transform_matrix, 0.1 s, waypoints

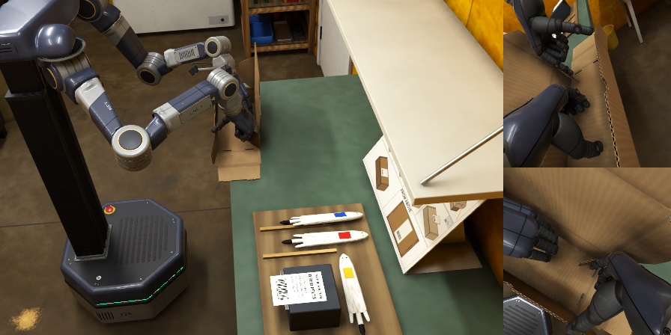R 499 -186 899, -43 23 -87, 90 5 -43, 71, tips 15 -12 123, 15 104 124, 6 44 74, -10 40 67, -22 39 60. L 513 -43 858, 9 1 -100, -26 96 -1, 62, tips 15 -8 124, 21 -85 125, 4 -84 125, -12 -86 121, -28 -88 109. Base. Camera 494 -1429 1870, 3 74 -67, 99 -9 -5
right matrix: 0.053 0.903 -0.427 0.499 0.971 0.052 0.232 -0.186 0.232 -0.427 -0.874 0.899; gripper: 0.071; thumb: 0.015 -0.012 0.123; index: 0.015 0.104 0.124; middle: 0.006 0.044 0.074; ring: -0.010 0.040 0.067; little: -0.022 0.039 0.060
left matrix: -0.960 -0.265 0.092 0.513 -0.265 0.964 0.014 -0.043 -0.092 -0.011 -0.996 0.858; gripper: 0.062; thumb: 0.015 -0.008 0.124; index: 0.021 -0.085 0.125; middle: 0.004 -0.084 0.125; ring: -0.012 -0.086 0.121; little: -0.028 -0.088 0.109
base: 0.000 0.000 0.000

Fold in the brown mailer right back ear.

right matrix: 0.055 0.901 -0.430 0.508 0.974 0.047 0.222 -0.174 0.220 -0.431 -0.875 0.899; gripper: 0.072; index: 0.016 0.105 0.124; middle: 0.006 0.044 0.075; ring: -0.010 0.041 0.066
left matrix: -0.960 -0.268 0.085 0.513 -0.269 0.963 -0.009 -0.041 -0.080 -0.032 -0.996 0.844; gripper: 0.046; thumb: 0.015 -0.014 0.124; index: 0.021 -0.082 0.125; middle: 0.004 -0.082 0.125
